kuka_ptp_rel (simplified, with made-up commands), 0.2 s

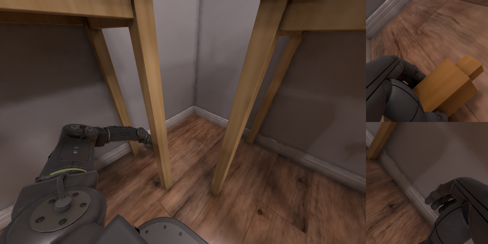R joints 65 77 -45 113 72 -72 29, 518 -350 398, 14 1 -99, 99 9 14, 66, tips 13 0 104, 17 79 106, 4 79 105, -11 79 102, -23 77 91. L joints 64 72 -101 70 129 -25 -43, 496 487 65, -5 -7 -100, -97 25 3, 38, tips 16 -14 105, 16 -65 105, 3 -64 105, -10 -63 102, -23 -62 92. Torso joints 10. Base. Head 33 36. Camera 125 48 696, 68 44 -59, 54 -84 0

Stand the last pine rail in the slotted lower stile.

R: GRIP(66.7)
L: PTP_REL {A1 3.18, A2 4.13, A3 -2.34, A4 5.59, A5 -7.48, A6 -2.24, A7 7.01}
L: GRIP(23.4)
